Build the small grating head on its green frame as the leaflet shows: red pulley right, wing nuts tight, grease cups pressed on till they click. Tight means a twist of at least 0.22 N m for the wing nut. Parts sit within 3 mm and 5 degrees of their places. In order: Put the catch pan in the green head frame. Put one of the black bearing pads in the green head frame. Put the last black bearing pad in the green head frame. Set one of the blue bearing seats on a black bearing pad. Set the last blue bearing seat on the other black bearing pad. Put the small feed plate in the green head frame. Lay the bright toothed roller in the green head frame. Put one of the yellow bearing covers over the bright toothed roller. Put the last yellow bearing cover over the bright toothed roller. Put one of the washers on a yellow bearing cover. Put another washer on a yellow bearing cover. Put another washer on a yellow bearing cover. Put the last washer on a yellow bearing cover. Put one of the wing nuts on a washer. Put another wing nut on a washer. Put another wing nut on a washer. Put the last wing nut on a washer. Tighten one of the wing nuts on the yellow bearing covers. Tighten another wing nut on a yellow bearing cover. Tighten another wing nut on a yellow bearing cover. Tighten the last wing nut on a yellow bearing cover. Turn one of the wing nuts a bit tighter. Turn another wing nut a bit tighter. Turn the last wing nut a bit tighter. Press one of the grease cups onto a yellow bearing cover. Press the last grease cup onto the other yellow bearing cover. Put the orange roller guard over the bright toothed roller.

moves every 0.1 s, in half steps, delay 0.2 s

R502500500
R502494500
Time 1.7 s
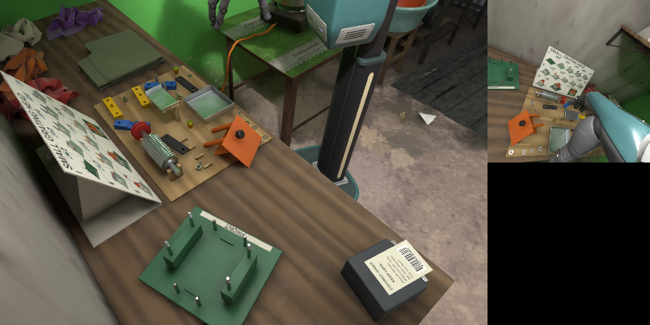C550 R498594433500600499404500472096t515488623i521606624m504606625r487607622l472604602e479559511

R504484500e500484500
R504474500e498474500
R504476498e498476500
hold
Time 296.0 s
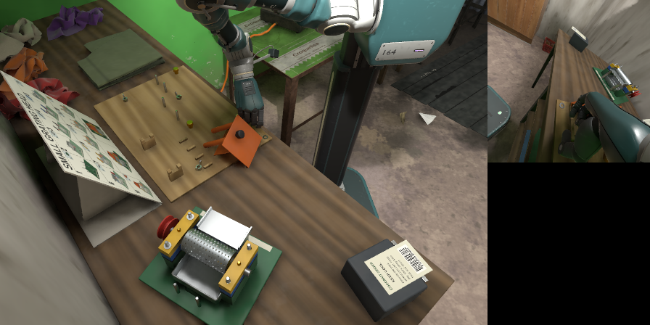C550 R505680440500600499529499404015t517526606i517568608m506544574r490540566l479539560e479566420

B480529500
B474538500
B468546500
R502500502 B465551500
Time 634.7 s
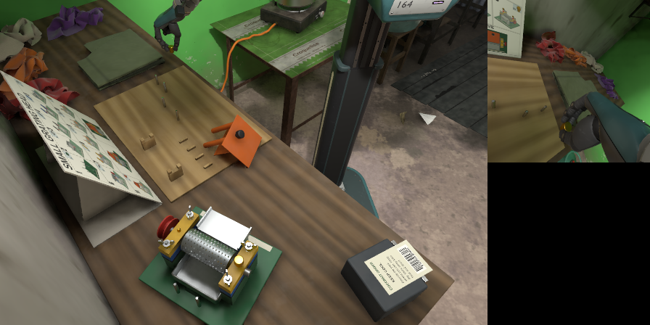C550 R436652504499600500401499516012t516531625i524556625m506560625r490542558l478541552e469567435

R523450377498486500500
R523460373500486500500
R523470371498486500500
R523476371498484498500
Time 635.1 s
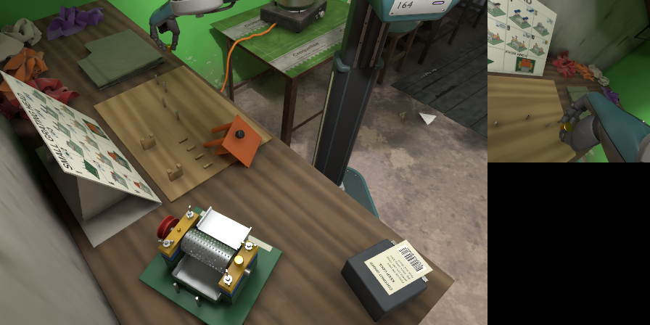C550 R440639480499600500400499506012t516531624i524556625m506560625r490543556l478541551e478565410

R521482371500484498500e584478410
R521486371500484500500e592482416
R523490371498484500500e596478424
R523492373498484500500e596476438
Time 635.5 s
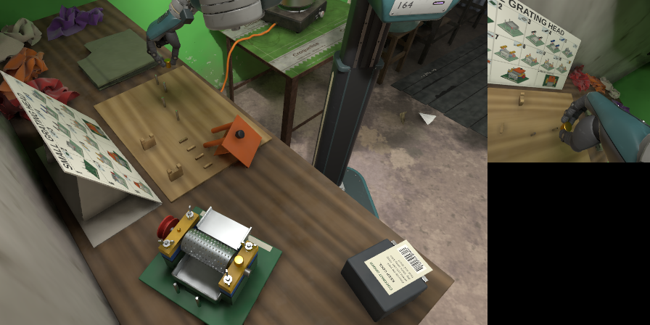C550 R445634451499600501400499495012t516531624i524556625m506560625r489543556l478541551e495559388

R523492373500484500500e601474445
R523494373500484500500e601478455
R521498371498482500500
R521500373500484500500t499508497
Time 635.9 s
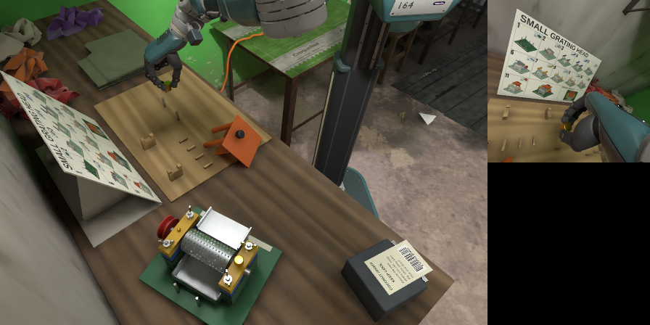C550 R449633423499600500401499483012t516531624i524556625m506560625r489543556l478541551e517554373

R521500373500484500500
R521500371500484500500
R521504371498486500500
R521506373498486500500
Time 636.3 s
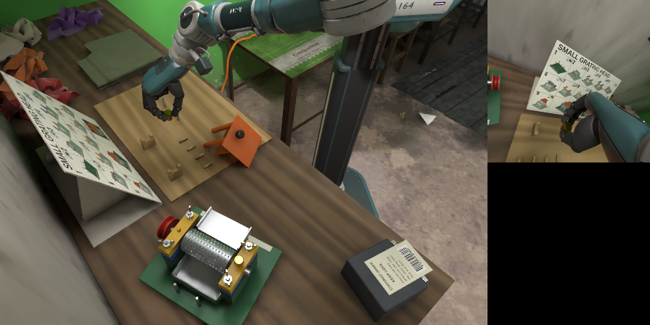C550 R454633395499600500404499471012t515531624i524556625m506560625r489543556l478541551e537550367

R521510373500486500500
R519514373500486500500
R521518373500488500500
R521530377500488500500
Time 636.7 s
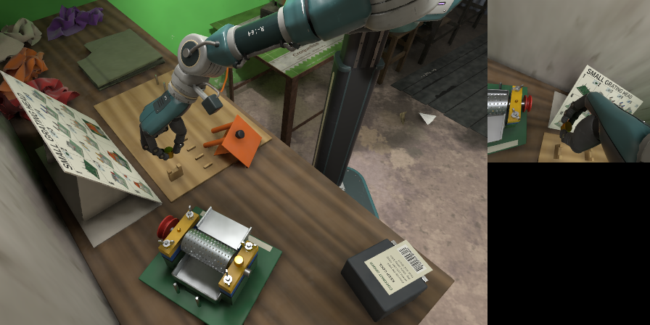C550 R458635367499600500408499461012t515531624i524556625m506560625r489543556l478541551e549547366

R519546385498488502500
R516558414498492502500
R511566452500494500500
R506552484
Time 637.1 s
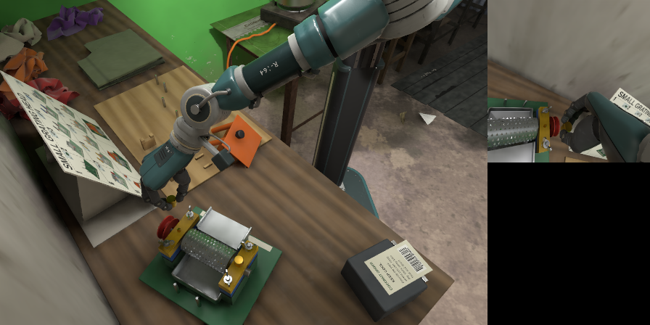C550 R462643341499600500411499454012t515531624i524556625m506560625r489543556l478541551e551549365

R502524500
hold
hold
hold
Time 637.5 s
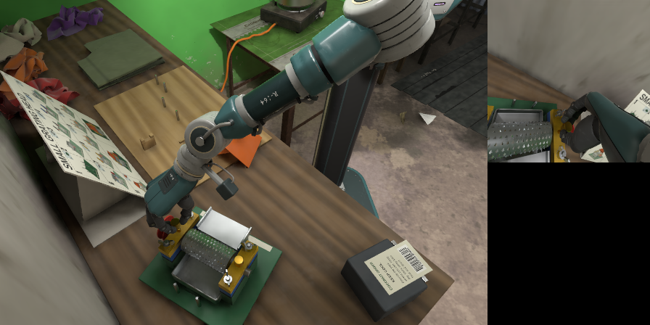C550 R462652336499600500412499452012t515531624i524556625m506560625r489543556l478541551e550557364

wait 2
R500498506
hold
R502498506
hold
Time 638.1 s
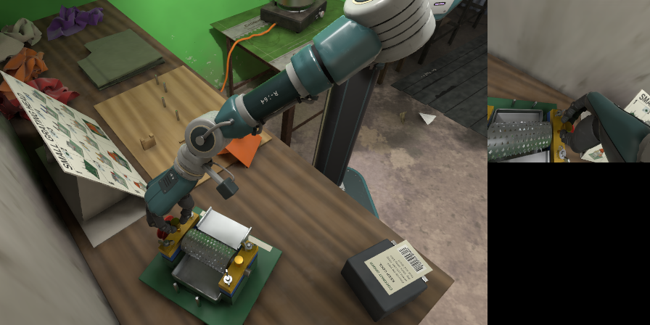C550 R462651337499600500412499452012t515531624i524556625m506560625r489543556l478541551e550557364

hold
hold
R504502504
R504508504498500500500
R506510504
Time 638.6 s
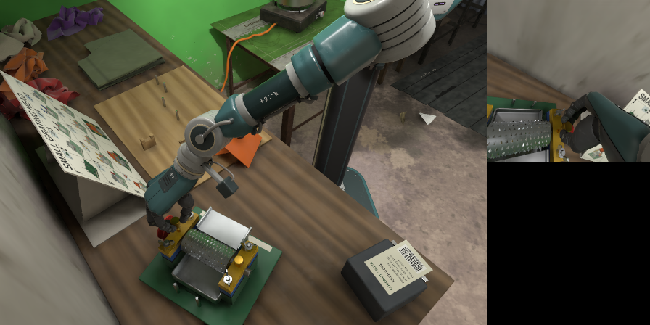C550 R462651337499600500412499452012t515531624i524556625m506560625r489543556l478541551e550557364

R504508504
R504506504
R502506502
R502506502
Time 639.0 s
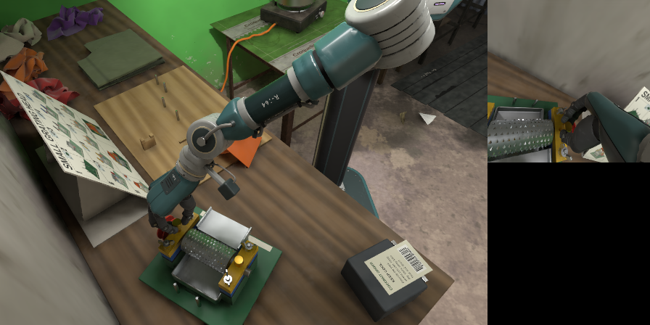C550 R463654337499600499412499452012t515531624i524556625m506560625r489543556l478541551e551559364

R502504504
R502504502t500508498m500494497
R502504502
hold
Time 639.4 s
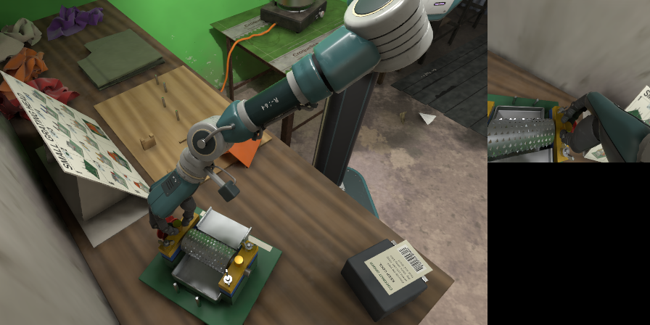C550 R463655337499600499412499452012t515531624i524556625m506560625r489543556l478541551e551561364

R502502504
R504504504
R504504502
R504504502
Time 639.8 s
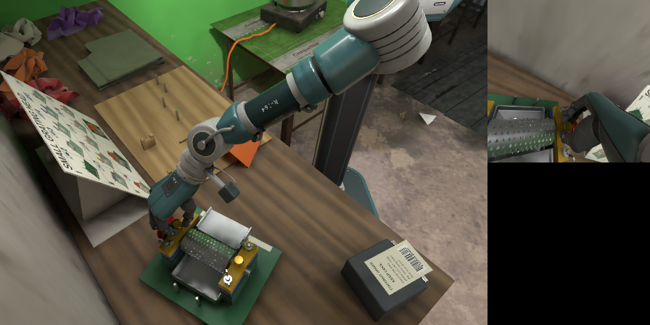C550 R463656337499600499412499452012t515531624i524555625m506560625r489543556l478541551e551562364

R502496504t500506499i500498500m500495498
hold
hold
hold
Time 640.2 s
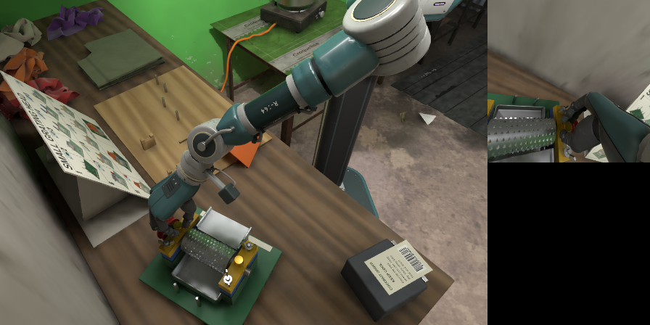C550 R463656337499600499412499452012t515531624i524556625m506560625r489543556l478541551e551562364

Ri499498499r500500501
hold
Rt501509498i499497499m500494498l501500501
R504502502t501515495i499494497m500491496r500500501
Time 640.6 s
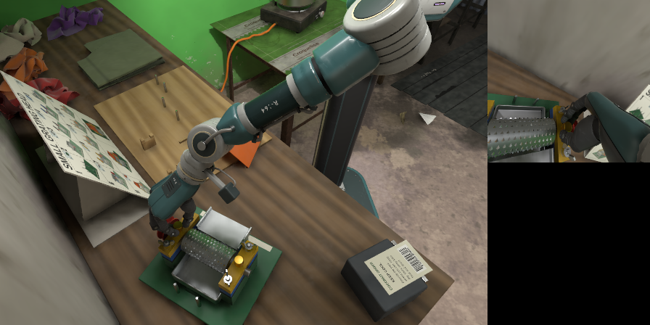C550 R463656337499600499412499452012t515531624i524555625m506560625r490543556l478541551e551562364

R504506502t502518494i499493497m500490495l501500500
R502510502i498492497m499489495r500500499
R502510502t502520493i498492497m499487494
R504512504t502522492i498491497m499486494
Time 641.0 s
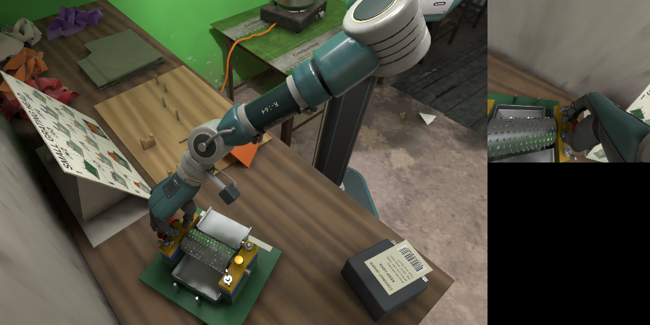C550 R463657337499600499412499452011t515532624i524555625m507560625r490543557l478541552e551563364

R502514504t503524491i498490496m499485494
R502512502500500500500r500501499
hold
R502512504
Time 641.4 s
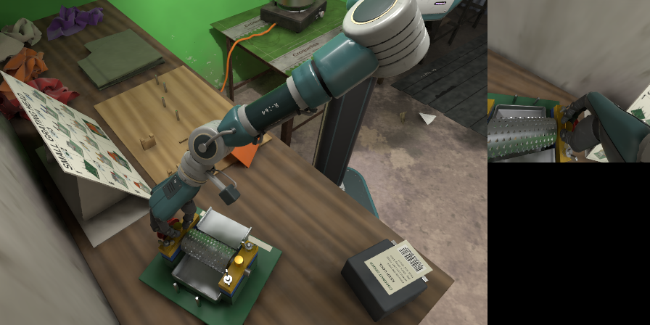C550 R463658337498600499412498452010t515532624i524553625m506559625r490543556l478541551e550564364

hold
R502510504
R504504504
R504498504
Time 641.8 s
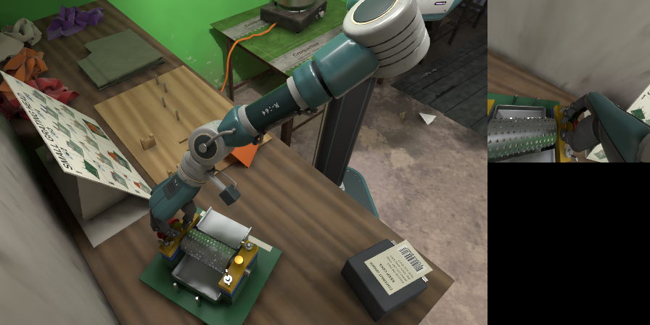C550 R463658337498600499412498452009t515532624i524553624m506559625r490543556l478541551e550564364

R504494504
R504492504
R502490504
hold
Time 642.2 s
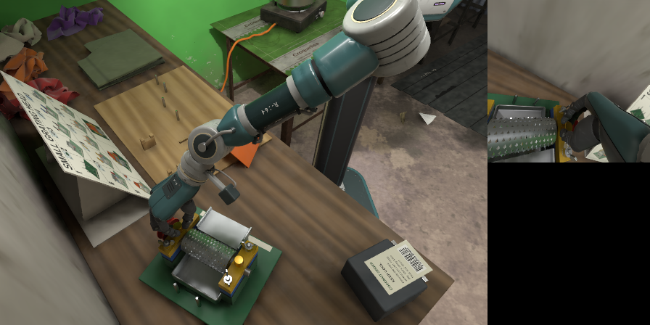C550 R463657337499600499412498452009t515532624i524553625m506559625r490543556l478541551e551563364

hold
hold
hold
hold
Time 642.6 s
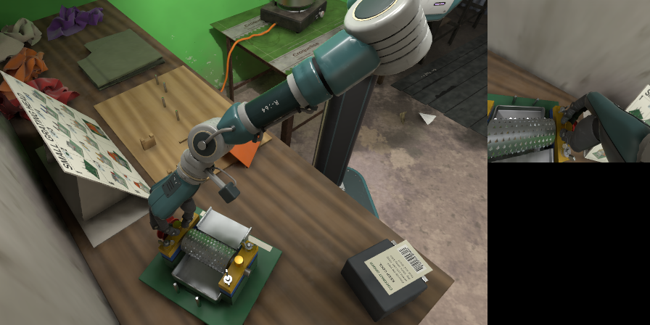C550 R463656337499600499412498452009t515532624i524553625m506559626r490543556l478541551e551562364

R504502502
R504506502
R502506502
R502506504
R502506504
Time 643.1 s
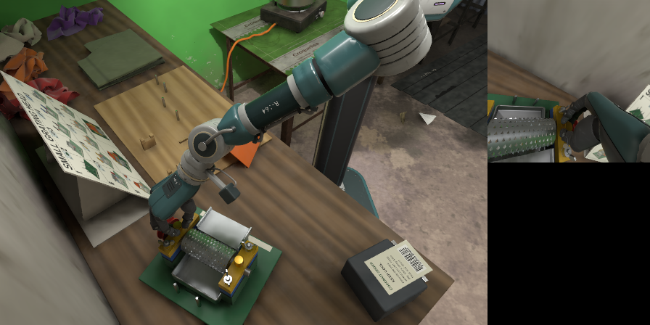C550 R463657337498600499412498452009t515532624i524553625m506559626r490543556l478541551e551563364

R502498502
hold
Rt501524491i498491497m500485492
hold
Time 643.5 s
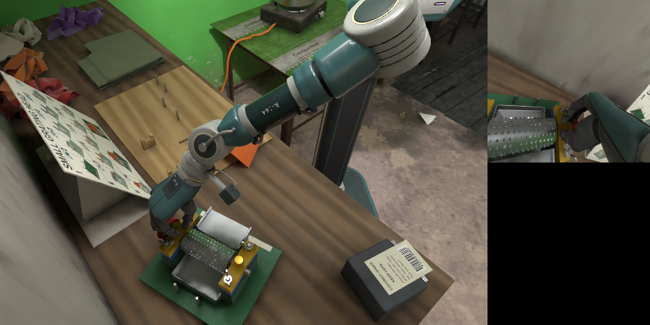C550 R463657337498600499412498452009t515532624i524553625m506559626r490543556l478541551e551563364

hold
hold
R504500504
R504504504
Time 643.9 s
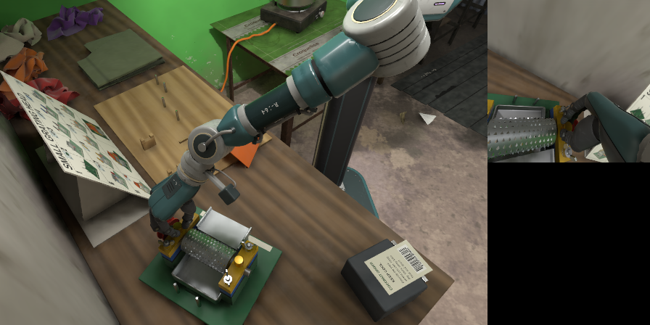C550 R463657337499600499412498452009t515532624i524553625m507560625r490543556l478541551e551563364

R502508504
R502510504
R502514504
R502518504
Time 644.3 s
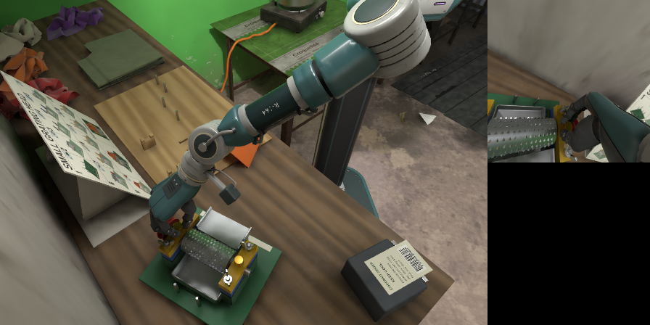C550 R463657337498600499412498452009t515532624i524553625m508560625r490543556l478541551e551564364

R502520504
R504524502t503524491i497492496
R504524504i497491496m498487495
R504524504
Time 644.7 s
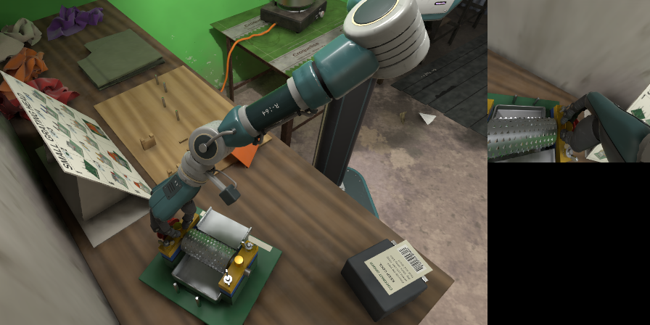C550 R463658337498600499412498452009t514532624i524553625m508560625r490543556l478541551e550564364

hold
hold
R502514504
R502506504
R502502504
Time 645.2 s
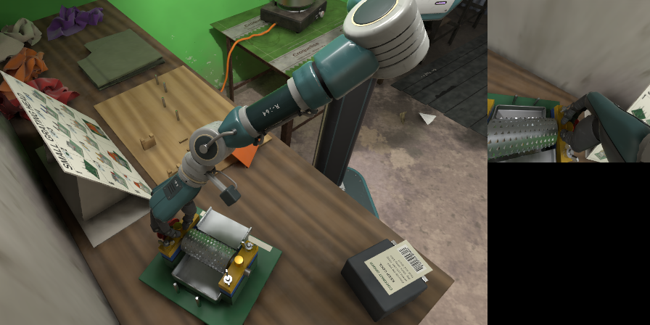C550 R463658337498600498412497452009t514532624i523552624m506560625r490543556l478541551e550565364

R504496504
R504494504
R502492504
hold
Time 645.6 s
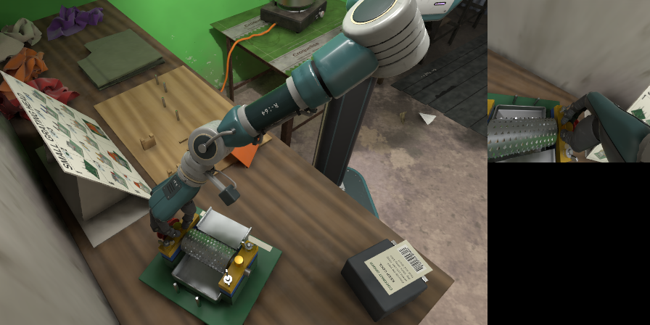C550 R463658337499600499412498452009t514532624i523553625m506560625r490543556l478541551e550563364

hold
R504496504
hold
hold
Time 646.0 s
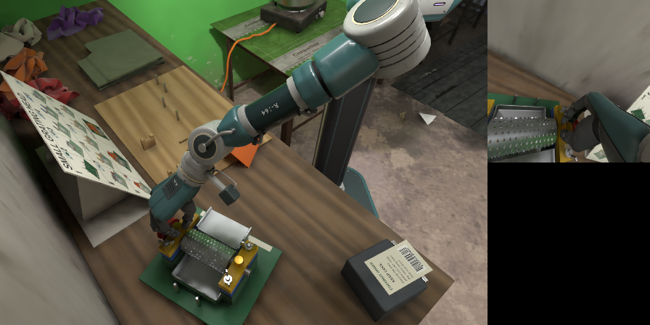C550 R463657337499600499412498452009t514532624i523553625m506560626r490543556l478541551e551563364

Ri498490495m499485493
Rt503520493i498491496m499487494
Rt501509498i499496499m500495498
Rt500499500i500501500m500501500
Rt500499500i500501500
R502498504t500498500i500502500m500502500
Rt500498500i499502500m500502500
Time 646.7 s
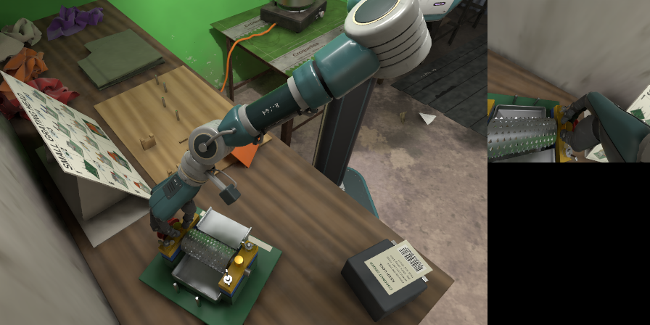C550 R463657337498600499412498452012t514531624i524554625m506562626r490543556l478541551e551563364

Rt500496500i500505500m500504500r500500501
Rt501494500i500514500m500507499r500500503l500499504
Rt501496500i500515499m500505499r500498505l500499503
Ri500509500m500502499r500496505l501497504
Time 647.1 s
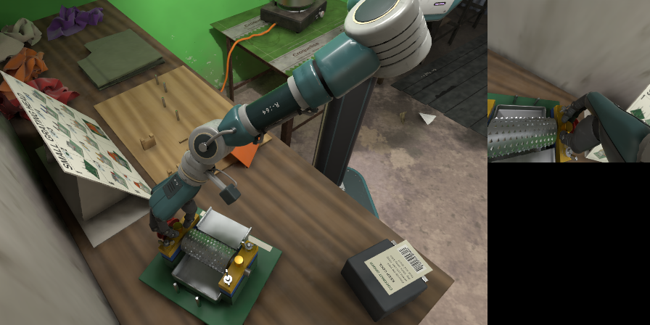C550 R463657337499600499412498452019t514528624i523558625m506565626r490543557l478541551e551563364

R502498502i500502500r500498505l501499504
R502492502r500499505l501499504
R502482504
R502468504l500500502
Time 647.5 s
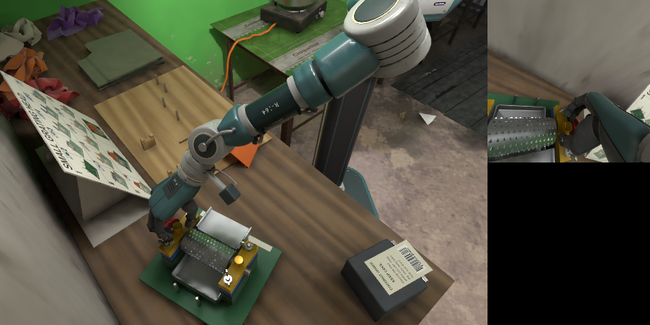C550 R463657337499600499412498452029t515525624i523570625m506569625r490540563l479539557e551563364

R502458502r500500501
R502468504
R502486504
hold
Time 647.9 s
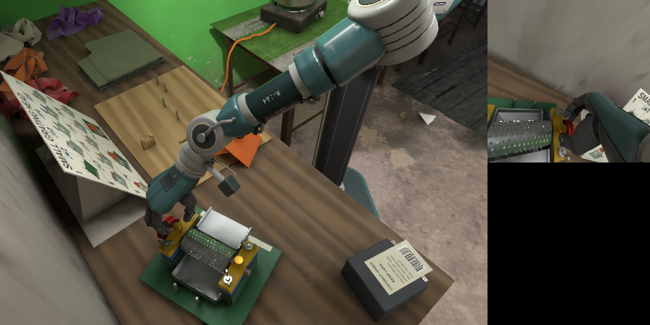C550 R463650337498600499412498452029t515525624i523569625m506569625r490540566l479539559e551558364

hold
hold
hold
R502496504e494500502
Re494504502
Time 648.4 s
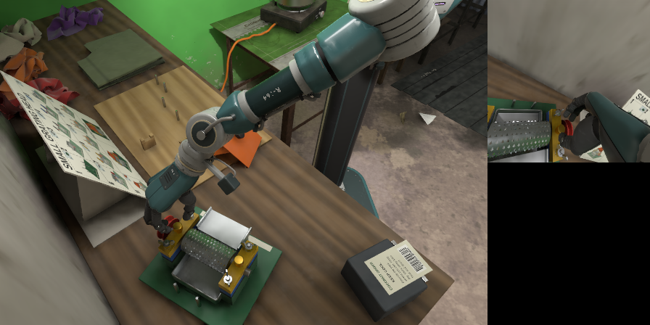C550 R463650337499600499412498452029t515525624i523569625m506569625r490540566l479539559e551557364

Re496504504
R502496502e496502504
Re496504506
Re496506506
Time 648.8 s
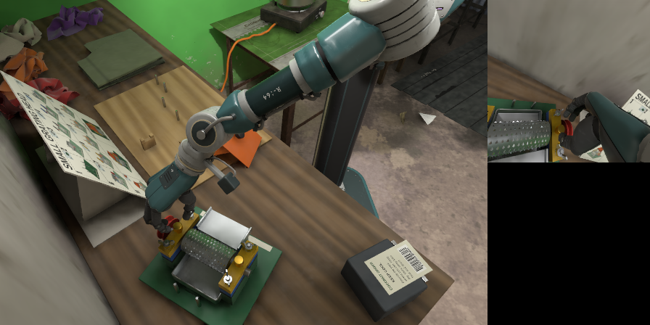C550 R463650337499600499412498452029t515525624i523569625m506569625r490540566l479539559e552557365

Re496508508
R502498502e498508508
Re498510508
Re498510506
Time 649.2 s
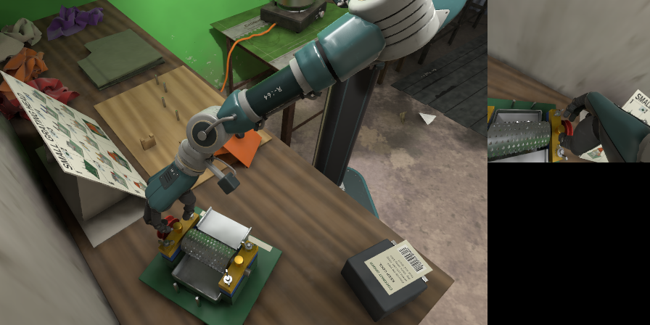C550 R463649337498600499412498452029t515525624i523569625m506569625r490540566l479539559e552558366

R502500502e498510504
Re498510502
hold
hold
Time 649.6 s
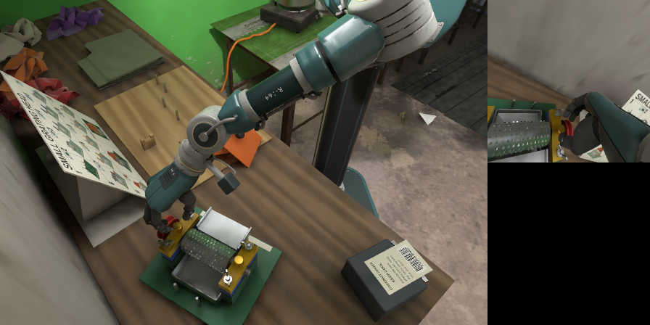C550 R463650337498600499412498452029t515525624i523569625m506569625r490540566l479539559e553559368

hold
hold
R508482514496482498500t500497500i500503500m500503500
R515466526492464496500t500495500i500504500m500505500
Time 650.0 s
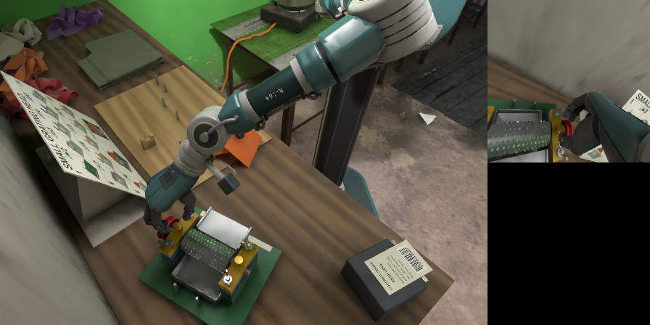C550 R463650337498600499412498452029t515525624i523569625m506569625r490540566l479539559e553560368

R519468542490450494500
R523480551488440494500
R525490553488436492500
R525496551488434488500
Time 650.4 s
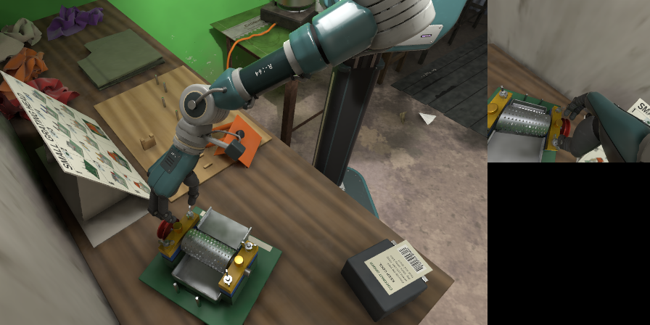C550 R466645343503600494429498429037t515521624i523573625m506573625r490540566l479539559e551556369

R523500551492434486500
R523502549492434486500
R523502545494434484500
R521504543496434484500
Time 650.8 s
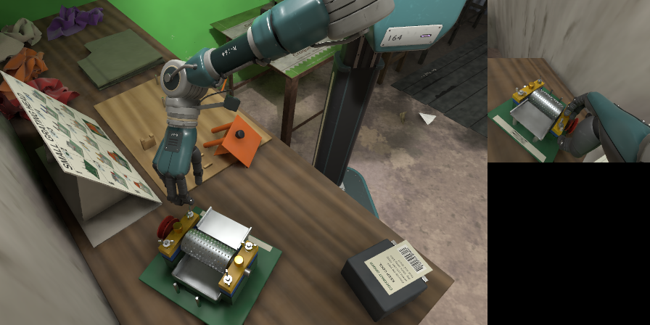C550 R471644353514599490470495405038t515520624i523573625m506574625r490540566l479539559e538553372

R521504541500434484500
R521506541502436484500
R521506539502436484500
R521506537504434484500e456528513
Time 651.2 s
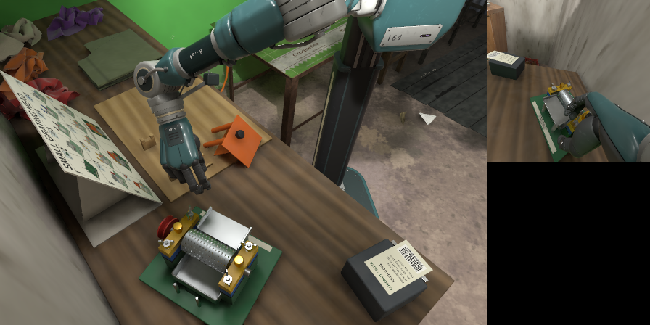C550 R476645362527596498517493402038t515520624i523573625m506574625r490540566l479539559e523556375

R523506537506434484500e458518517
R523504537508436486500e466516513
R523504535508436488500e472512511
R523506533510434488500e484520502
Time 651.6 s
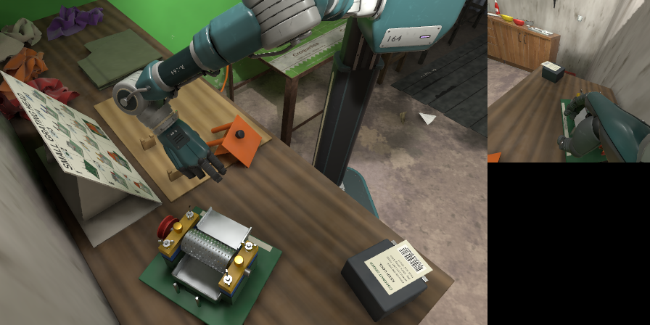C550 R481646371534593516560491421038t515520624i523573625m506574625r490540566l479539559e515561377

R523506535512436490500
R525506535512436492500
R527506535514436492500
R527508535514436494500
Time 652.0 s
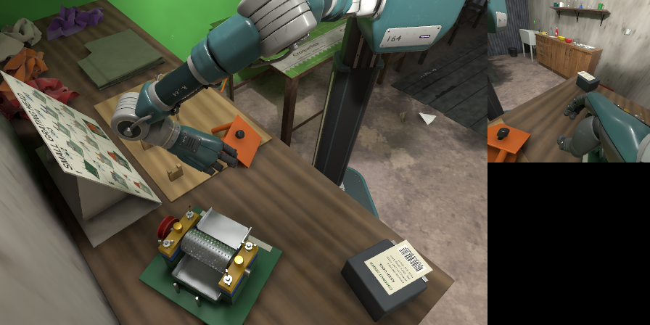C550 R485648379528588538590490457038t515520624i523573625m506574625r490540566l479539559e513564377

R527508537514436496500
R529508539516434498500
R531510539516434500500e579516472
R531510541514436502500
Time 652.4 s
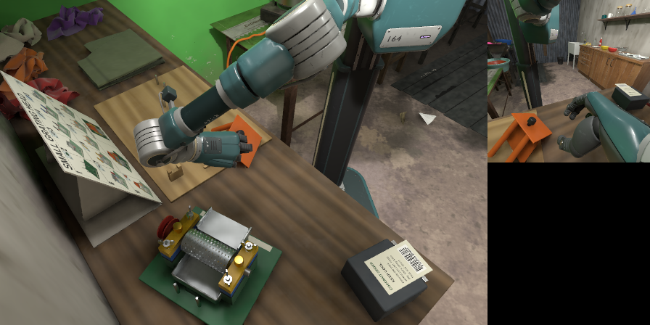C550 R489649387509583556599488503038t515520624i523573625m506574625r490540566l479539559e524569371

R531510543514436504500
R533512547514436506500
R533514549514436508500e608504495
R533514553512436510500e592484506
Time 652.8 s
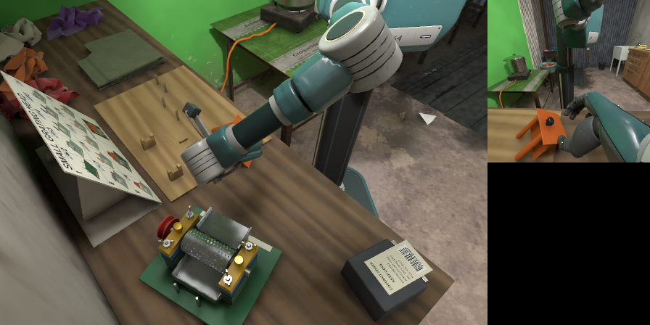C550 R494651395479576562587486547038t515520624i523573625m506574625r490540566l479539559e544571365

R533520555510436510500e580476512
R531528555510438512500e570486512
R521534543506448510500e552504509
R511536528504464506500e532518503
